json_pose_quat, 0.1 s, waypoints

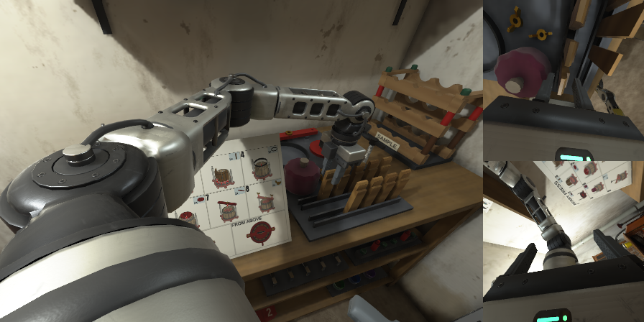R 168 60 274, -25 96 11, -50 -3 -86, 110. L 545 302 127, 0 0 -100, -27 -96 0, 36. Base. Head 57 38. Camera 87 73 523, 43 66 -61, 84 -54 0
{"right": {"position": [0.168, 0.060, 0.274], "rotation": [0.690, -0.662, 0.089, 0.280], "gripper": 0.110}, "left": {"position": [0.545, 0.302, 0.127], "rotation": [0.001, 0.991, -0.134, 0.001], "gripper": 0.036}, "base": [0.000, 0.000, 0.000], "head": [0.999, 0.661]}

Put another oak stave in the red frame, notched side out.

{"right": {"position": [0.167, 0.059, 0.274], "rotation": [0.689, -0.663, 0.086, 0.280]}, "left": {"position": [0.545, 0.302, 0.107], "rotation": [-0.001, 0.991, -0.134, 0.004]}, "head": [0.987, 0.658]}
